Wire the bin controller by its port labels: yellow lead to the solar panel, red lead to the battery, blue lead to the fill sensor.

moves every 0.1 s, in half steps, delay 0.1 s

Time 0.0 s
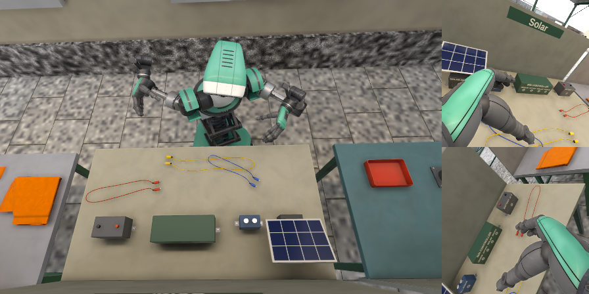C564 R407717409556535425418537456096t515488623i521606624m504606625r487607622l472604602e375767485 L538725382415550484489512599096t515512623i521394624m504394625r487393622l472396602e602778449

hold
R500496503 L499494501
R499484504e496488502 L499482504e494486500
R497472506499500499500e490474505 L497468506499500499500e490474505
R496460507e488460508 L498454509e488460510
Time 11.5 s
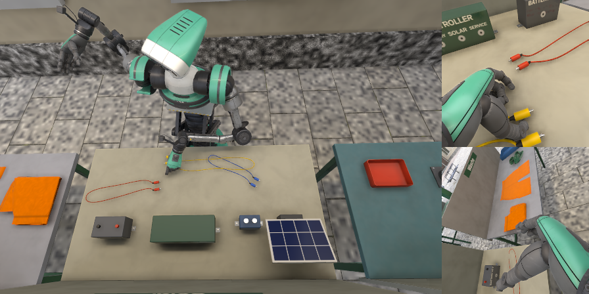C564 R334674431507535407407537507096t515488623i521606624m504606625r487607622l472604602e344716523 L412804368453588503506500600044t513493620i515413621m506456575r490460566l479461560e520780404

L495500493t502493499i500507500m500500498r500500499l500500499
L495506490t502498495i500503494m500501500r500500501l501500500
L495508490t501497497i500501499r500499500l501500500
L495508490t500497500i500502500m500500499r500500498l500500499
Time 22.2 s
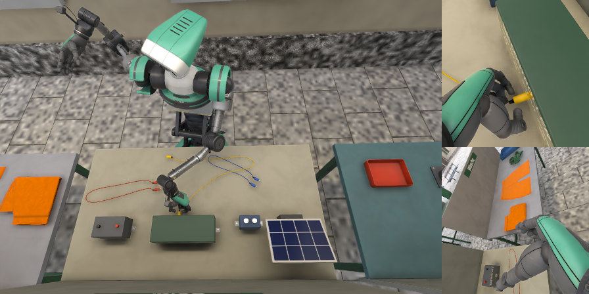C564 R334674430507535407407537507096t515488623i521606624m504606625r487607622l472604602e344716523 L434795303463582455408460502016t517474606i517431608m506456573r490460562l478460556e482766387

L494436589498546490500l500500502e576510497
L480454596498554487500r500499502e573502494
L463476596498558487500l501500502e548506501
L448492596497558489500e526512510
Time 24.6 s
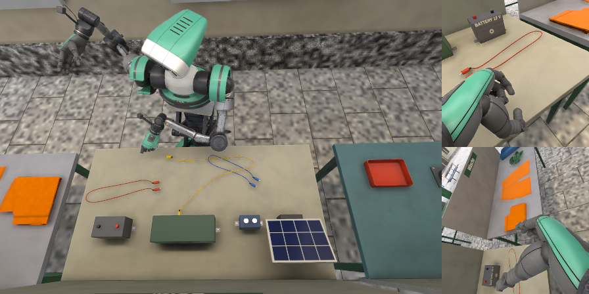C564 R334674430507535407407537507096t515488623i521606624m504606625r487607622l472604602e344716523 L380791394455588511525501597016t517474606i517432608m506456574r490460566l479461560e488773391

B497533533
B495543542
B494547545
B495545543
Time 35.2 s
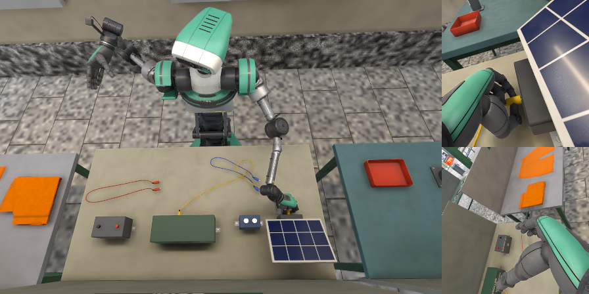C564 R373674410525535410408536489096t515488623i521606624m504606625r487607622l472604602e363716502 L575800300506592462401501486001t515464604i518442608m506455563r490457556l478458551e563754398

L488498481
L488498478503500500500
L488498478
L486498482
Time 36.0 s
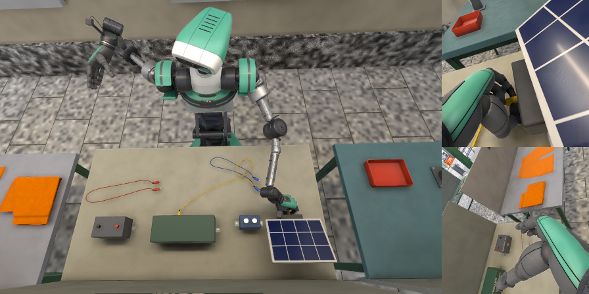C564 R373674410525535410408536489096t515488623i521606624m504606625r487607622l472604602e363716502 L574800299506593464401501484001t515464604i518441608m506455563r490457556l478458551e560753396

L495500490500502500500t505488494i504517491
L501500499500500500500t504489495i503515492
L503500503t504490496
L502500504i503513493
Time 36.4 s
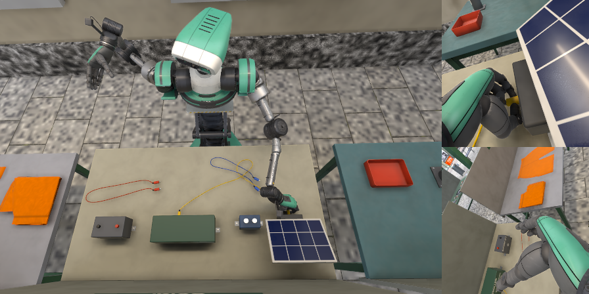C564 R372674410525535410408537489096t515488623i521606624m504606625r487607622l472604602e364716502 L575800299506593464401500484001t515464605i518441608m506455563r490457556l478458551e561754396

Lt503491496
Li500512494
hold
Li498511494
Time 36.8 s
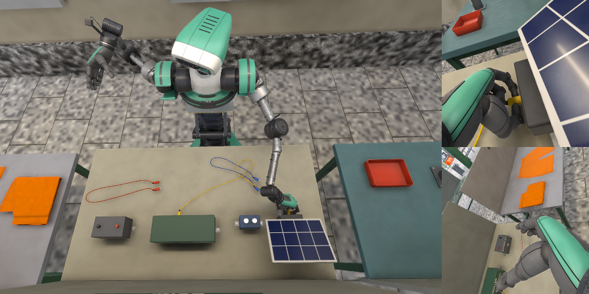C564 R372674409525535410408537489096t515488623i521606624m504606625r487607622l472604602e363716502 L575800300506593464401500484002t517465606i520442609m506455563r490457556l478458551e563754397

Lt501494497i501508496
Lt501496498i501506497
L501502501
L503502503
hold
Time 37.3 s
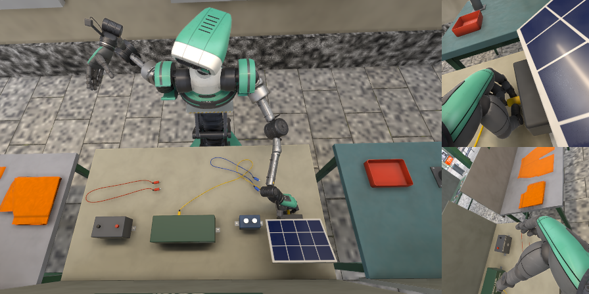C564 R372674409525535410408537489096t515488623i521606624m504606625r487607622l472604602e363716502 L575800299506593464401501485002t516466606i518442609m506455563r490457556l478458551e562754397

Lt501494497i501507496
Lt501493497i501508496
Lt502492497i502509496
Lt501496498i501505498
Lt499500500i500500501
L503502500t500501500i500499500
Lt500502500i500498499
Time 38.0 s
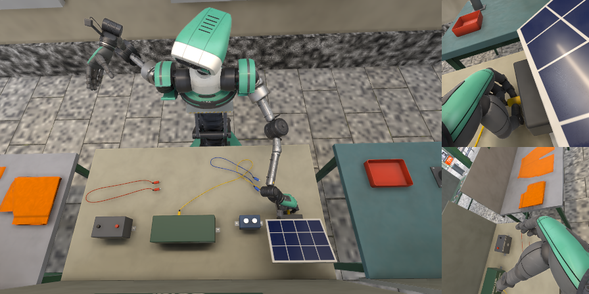C564 R372674409525535410408537489096t515488623i521606624m504606625r487607622l472604602e363716502 L575800299506593464401501485003t516466606i518441609m506455563r490457556l478458551e563754397

Lt500503501i499498499
Lt500503501i499497500
Lt500509500i499491499m500501504r500502504l501502502
Lt500509500m500501506r500501504l500501503
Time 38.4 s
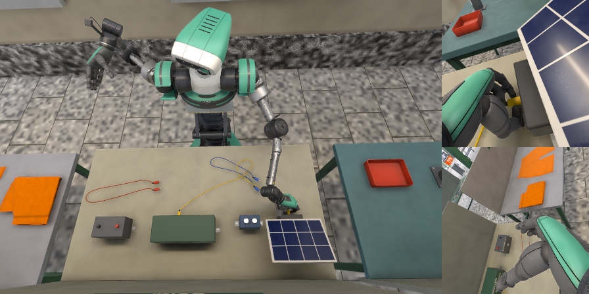C564 R372674409525535410408537489096t515488623i521606624m504606625r487607622l472604602e363716502 L575800300506593464401501484008t516469607i518439609m506455563r490457556l478458551e562754397

Lt501505500i500495499m500500507r500502507l501502505
Lt501499500i500499500m500500506l500501503
Rm500499500 Lm500500505r500500503
Ri498500500m500488501r500494501l500499500 Lr500500502l500500502
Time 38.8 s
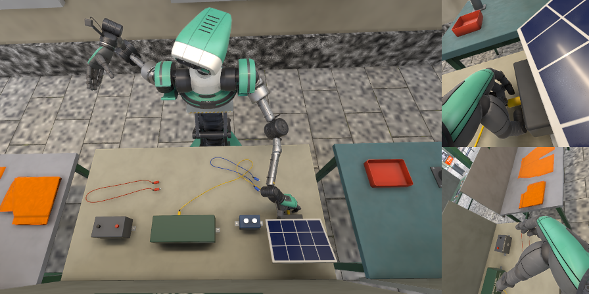C564 R372674409525535410408537489096t515488623i521606624m504606625r487607622l472604602e363716502 L575800299506593464401501484018t517476607i517431608m506456570r490459562l478460556e563754397

Ri496500500m500457488r500467498l502482507 Lm500500502r500500502
Ri495500500m502442464r502439474l505451500 Lr500500502
Rm502458455r502446453l507438474 Lm500500502r500500502l501500502
Ri498500500m502482466r504471452l505458454
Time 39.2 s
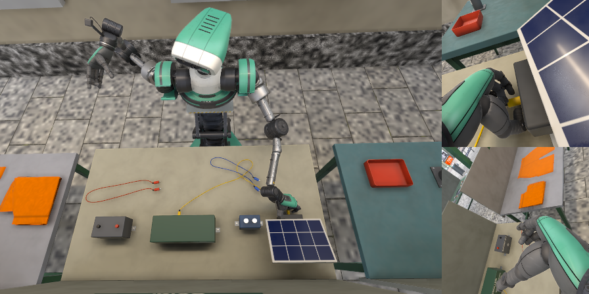C564 R372674409525535410408537489081t515488623i517606624m504562611r486568617l473581609e363716502 L575800299506593464401501484016t517475606i517431608m506456573r490459565l478460558e562754397

Rr502493474l503487462 L500500500
Rm500498493r500499492l501500483 Ll500501501
Rr500500495l501500494
R502514489501494501500t500505501i500495501r500501496l500500496 L501486511500502500500
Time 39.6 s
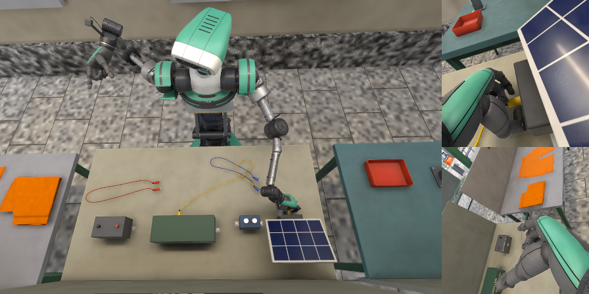C564 R372674409525535410408537489072t515488623i515605624m506544577r490539570l478539563e363716502 L575800300506593464401501484016t517475606i517431608m506456574r490459566l479461559e563754397

R503544467506480505500t500510502i500490502 L502458534e548494530
R500572446510466509500t500512501i500488501l500500499 L501436561497508500500
R495590431513458512500t500511499i500488496 L497426584497520500500m500500499
R495598422513454515500t500509495i500495499 L492422585494534500500
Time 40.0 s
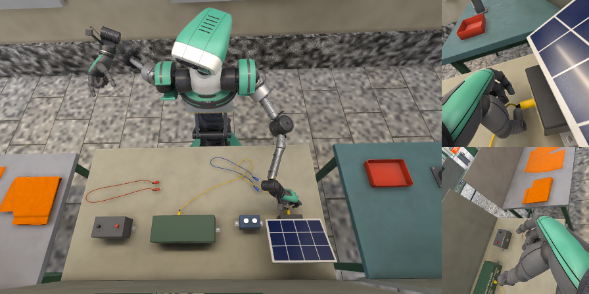C564 R373683403536540416409534477057t515497625i515595626m506543575r490540567l478539560e361722500 L575793306505593463401501487016t517475606i517431608m506456575r490459566l478461560e572753403

R498600419512454516500t500504498i500497496 L486424566493546502500
R503602419509454517500t500503499i500498500 L479430543493554502500
R509602419509456517500t500506503i500492500m500500498r500500498l500500499 L476436527492556503500e555454564
R516604420509456519500t500500499i500500499m500500499r500500499l501500500 L477444517492552503500e544454556
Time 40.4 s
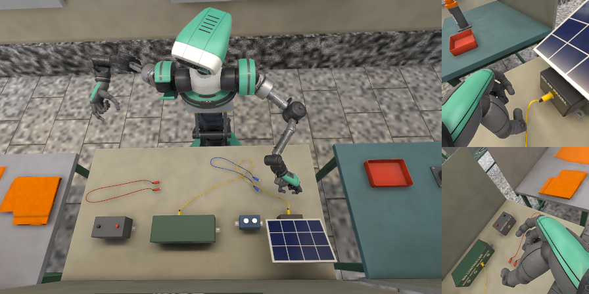C564 R374704387557552436418527449045t515505622i516588622m506543575r490540567l479539560e358728496 L572777321493591458402500518016t517475606i517431608m506456574r490459566l478461560e589748420

R522604423508456521500t500501501i500498500 L481456509494544503500e530462544
R525604425505454521500t500506500i500494499m500500498r500500498l500500498 L486468506497532503500
R522606425502454521500t500498499i500502499m500500501r500500501l499500500
R518608424502456521500t500499500i500502500m500500501r500500501 L499496499499504501500
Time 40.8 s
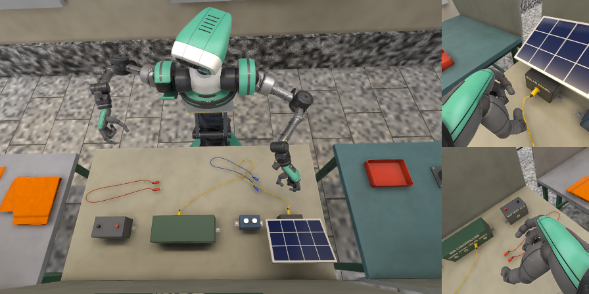C564 R379727371567563461437521425039t515509623i515583622m506543573r490540565l479539559e353726487 L567767323478589459412500548016t517475606i517431608m506456574r490459566l478461560e596741430

R516606423501456523500t500502500i500498500m500500499r500500499l500500499
R516606423500456521500t500510500i500490499m500500497r500500497l501501497
R516606423497458521500
R515606421494458522500m501500497r500500497l501501498
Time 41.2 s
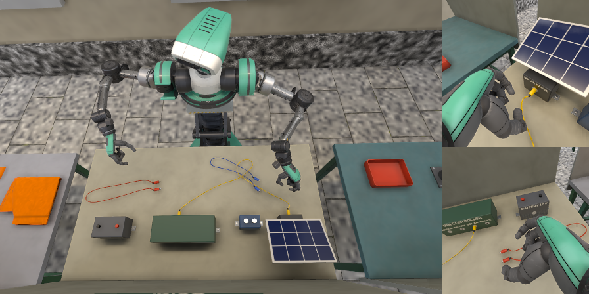C564 R383750356566574484463514408034t515513623i515580622m506543572r490540564l478539557e347723470 L567767323477588459413500549016t517475606i517431608m506456574r490459566l478461560e596740430

R515604421494458522500t500501500i501500500m501500497r500500497l500501498
R515604421492458520500t500499500i500501500m500500497l500500498
R516604423491458519500m500500497r500500497l500500498
R515598430489462517500m500500497l500501498
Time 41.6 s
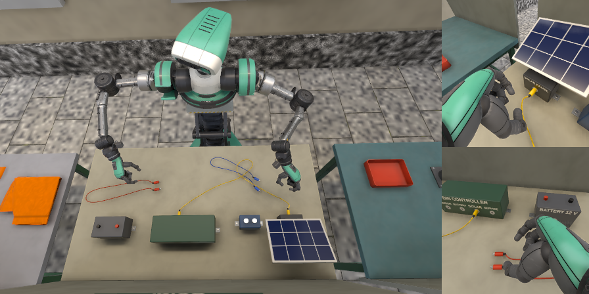C564 R387772340557582501493506400027t515517623i516576621m507543568r491540561l479540555e345724447 L567767323477588459413500549016t517475606i517431608m506456574r490459566l478461560e596740430

R513582441489470515500m500500497r500501497l500501498
R508556459492480512500m500500497l500501498
R505526480m500501498r499501498l500501498
R501506496499498501500m500501498r499501499 L500498503
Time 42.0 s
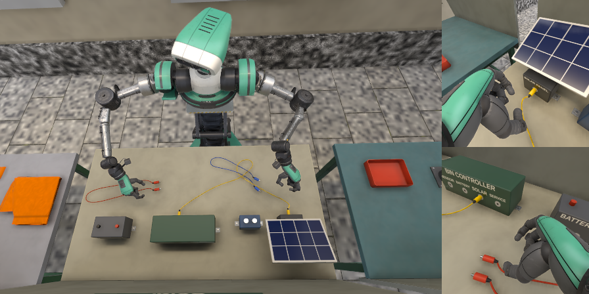C564 R389790328547588508516501401028t515517623i516576621m506543565r491541557l478541552e350728429 L567767323477588459413500549016t517475606i517431608m506456574r490459566l478461560e596740430

Rm500501499r499501499
Rm500501499r500502499
hold
hold
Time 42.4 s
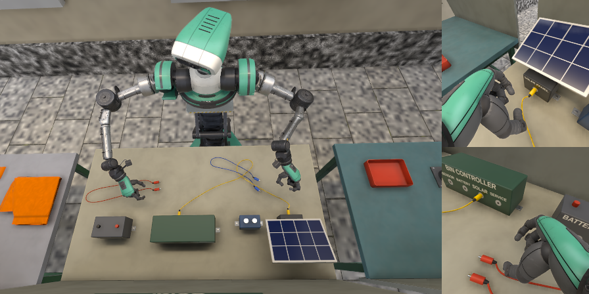C564 R390791328546588508517500402029t515517623i516576621m506545563r490543556l478542551e350728428 L567767323477588459413500549016t517475606i517431608m506456574r490459566l478461560e596740430

L500500497
hold
hold
hold
R518514501
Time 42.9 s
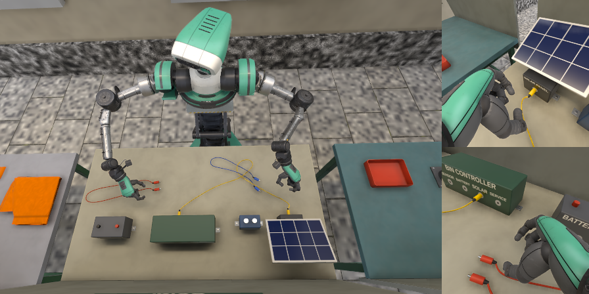C564 R390791328546588508517500402029t515517623i516576621m506545562r490543556l478542551e350728428 L567767323477588459413500549016t517475606i517431608m506456574r490459566l478461560e596740430

R540532501500498500500e505502486
R554544503500496500500 L500500500
R552542502
R538538503
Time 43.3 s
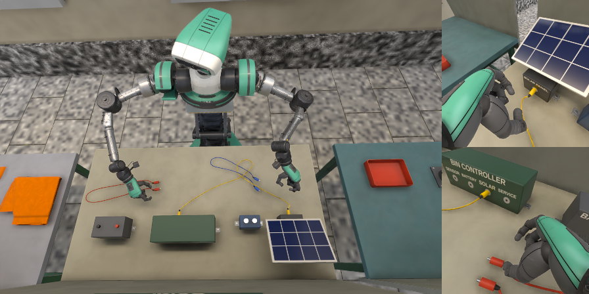C564 R398798328546588509519500402029t515517623i516576621m506545562r490543556l478542551e351729426 L567767323477588459413500549016t517475606i517431608m506456574r490459566l478461560e596741430

R524532503
R511518502
hold
Rt500496500i500504501m500500501r500500501l500499501
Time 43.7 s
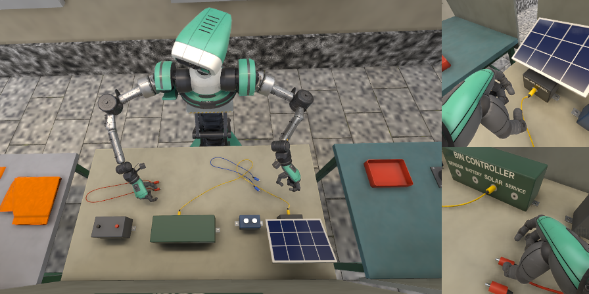C564 R402802329546588509519500402030t516516623i516576621m506545562r490543556l478542551e352731424 L567767323477588459413500549016t517475606i517431608m506456574r490459566l478461560e596741430

Rm500499502r500499502l501499502
Rm500499503r500499503l501499502
R501506501m500499503l501499502
R501510501r500500502
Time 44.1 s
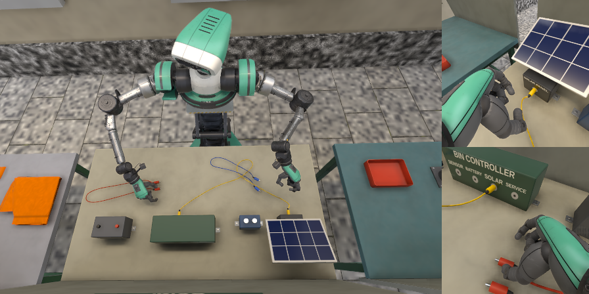C564 R402803328546588509519500402035t516512622i515580622m506544565r490542558l479541553e352731423 L567767323477588459413500549016t517475606i517431608m506456574r490459566l478461560e596741430

R500514500m500500502
R500498500l500500501
hold
Rt499502500
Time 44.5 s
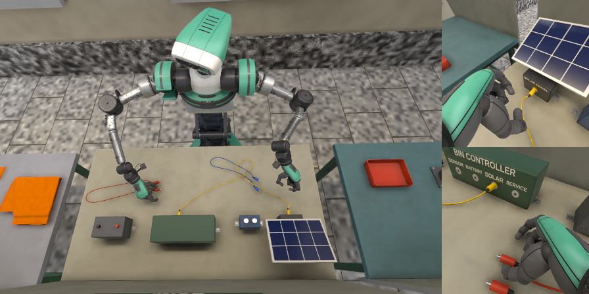C564 R402803329546588509519500402036t516511623i515580622m506544567r490542560l479540554e352732423 L567767323477588459413500549016t517475606i517431608m506456574r490459566l478461560e596741430

Rt499503500i500498499m500500499r500500499
Rt500504500i500497499l500500499
Rt500504500i500497500m500500498r500500498l500501498
Rt500504500i500497500m500500498
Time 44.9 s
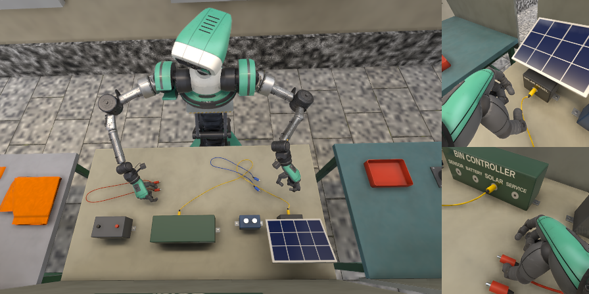C564 R402803329546588509519500402032t516515623i516578621m506544566r490542559l478541554e352731424 L567767323477588459413500549016t517475606i517431608m506456574r490459566l478461560e596741430

R500494503500498500500m500501497r499501498l500501498
R499490504t500500501i500501500
R500494500t500497500i500503500m500500501r499500500l501500500
R504502496t500499500i500502500r500499501l501499501
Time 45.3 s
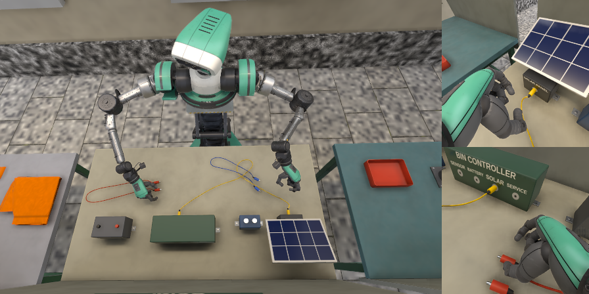C564 R402802329546588509520500402029t516517623i516576621m506545563r490543557l478542552e352731424 L567767323477588459413500549016t517475606i517431608m506456574r490459566l478461560e596741430

R507506493t500489499i500508496m500499511r501498509l501497508
R505508491t500494494i500504492
R505508491t500495496i500502492m500500507
R507508493t500494502i500498492
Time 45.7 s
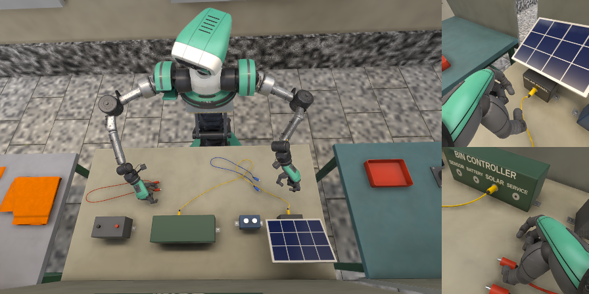C564 R403803327546588510520500402038t516509620i516582615m506544574r490540565l479539559e353732423 L567767323477588459413500549016t517475606i517431608m506456574r490459566l478461560e596741430

R503508497499502501500t499494505i500496494
R500508503499504501500i500496496
R499508507500506500500i500495498
R498512509500506500500i501496499
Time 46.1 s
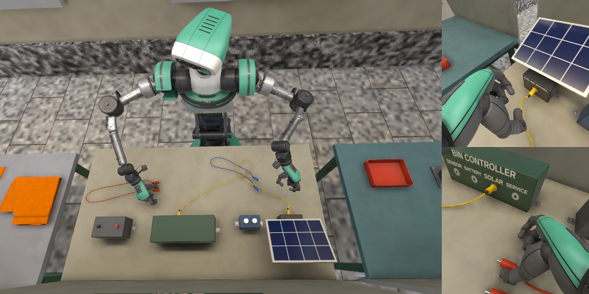C564 R404804327546588508518500402041t516505624i516577608m506544574r490541566l479539560e353732422 L567767323477588459413500549016t517475606i517431608m506456574r490459566l478461560e596741430

R498512509500506500500i501495500
R499512510500506500500t498505498i500498500m500500499
R499514510500506500500t498512496i501495498m500500497r500500498l500501498
R499514510500506500500t498515494i501493498r500500497l501500497
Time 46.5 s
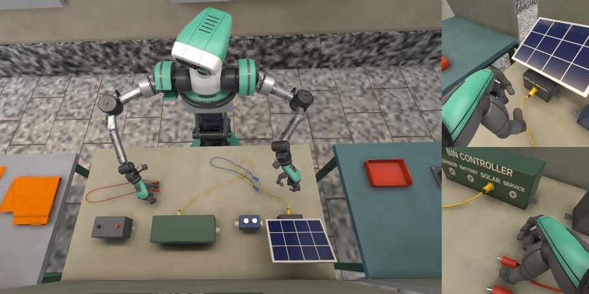C564 R403805328546588507513500401037t518506623i517572607m506544574r490541566l479539560e353731423 L567767323477588459413500549016t517475606i517431608m506456574r490459566l478461560e596741430

R500510508497506500500t498519494i502490497m500500497l501500497
R499508507497504500500t497513494m500500497r499500497l501500497
R496508507t498509493i501494499m500500497r499500497
R498508509t499506492i501495499m500500497r500500497l500500498
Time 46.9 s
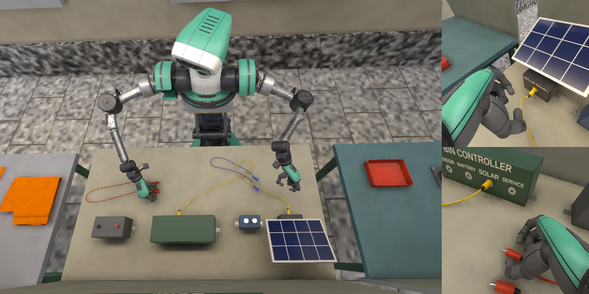C564 R403806329546588505510500401014t517524615i519562604m507544570r490541562l479539556e352731425 L567767323477588459413500549016t517475606i517431608m506456574r490459566l478461560e596741430

R497506506t499504493i500495499m500500497r500501497l500500498
Rt501506492i501489498m500500497l500500498
Rt501508493i501489498m500500497r500501497l500501498
Rt501501499i499504504m500500508r500499507l500500506
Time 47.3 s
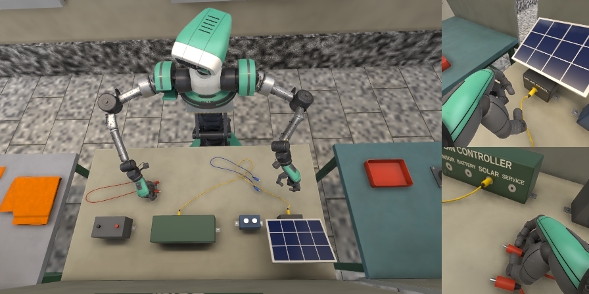C564 R402807330546588505510500401005t517530606i519556604m507544566r490541559l479539553e351731425 L567767323477588459413500549016t517475606i517431608m506456574r490459566l478461560e596741430

Rt500506497i500500499m500500506r500499506l500500505
Rt500506497i501496497m500500501r500500501l500501501
Rt500504498i500497498l501501498
Rt500504499i501495499m500500497l501501498
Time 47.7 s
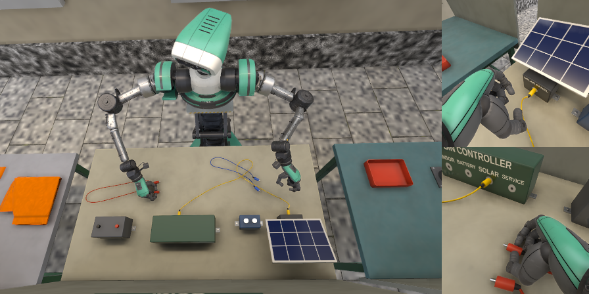C564 R402807330546588505510500401003t518533606i518559607m507544570r490541562l478540556e351731425 L567767323477588459413500549016t517475606i517431608m506456574r490459566l478461560e596741430

R503494500500504500500m500500497r500500497l501501498
R507464501504514498500m500500497l500500498
R516436501508526500500t500505497i501493497m500500497r500501497l500500498
R528438499511534499500t501506497m500500497l500500498
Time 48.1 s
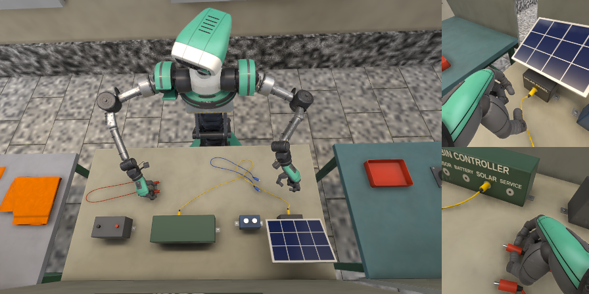C564 R403803330547588503503502400003t518533606i519559608m507544566r490541559l479541554e351730426 L567767323477588459413500549016t517475606i517431608m506456574r490459566l478461560e596741430

R542456498510540498500t501507496i501492496m500501498r499501498
R554472495511546497500t501509496i502491495r499501498l500501498e510484474
R565486491513550495500t501510495i502489494m500501499e518490460
R573496488514554494500t501511494r500501499e527500444
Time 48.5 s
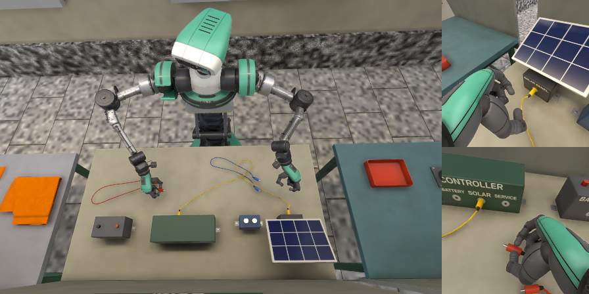C564 R413794329548588495473510404003t518533607i519558608m507545563r490542556l478541551e351725425 L567767323477588459413500549016t517475606i517431608m506456574r490459566l478461560e596741430

R576498491512554492500t501513493i502488493e535502435
R578500492511554491500
R576498491509554490500
R578500492511554488500
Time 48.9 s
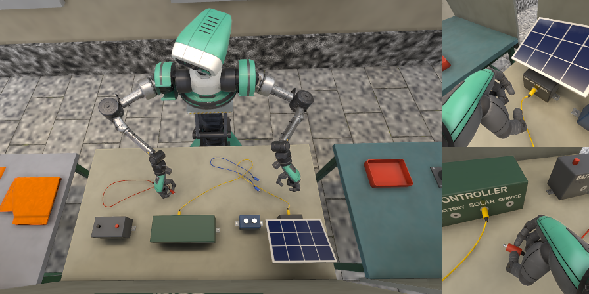C564 R429794327549586484439520423004t518533607i518558608m507545563r490543556l478542551e358726412 L567767323477588459413500549016t517475606i517431608m506456574r490459566l478461560e596741430

R575500492509554490500
R573504488508554488500
R570506480506554487500e582514437
R561512469506554487500e584512444
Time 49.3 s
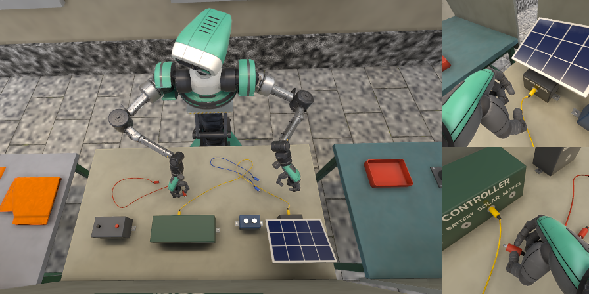C564 R445794324546583470416530454004t518533607i518558608m507545563r490543556l478542551e372728398 L567767323477588459413500549016t517475606i517431608m506456574r490459566l478461560e596741430

R550516457504552487500
R536522449502546489500
R519520447501536490500
R507516460501522493500
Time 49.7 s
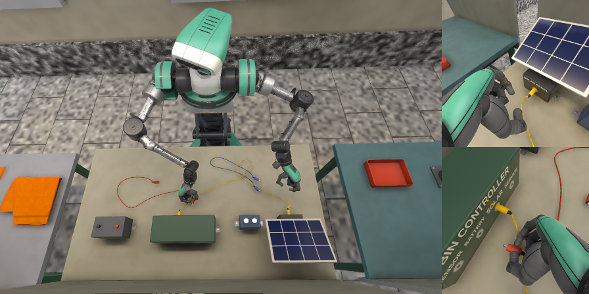C564 R454798314540581456409538487004t518533607i518558608m507545563r490543556l478542551e389732387 L567767323477588459413500549016t517475606i517431608m506456574r490459566l478461560e596741430

hold
R500500497t501511494i502489494
Rt500507496i501493496
Rt500506497i501494497
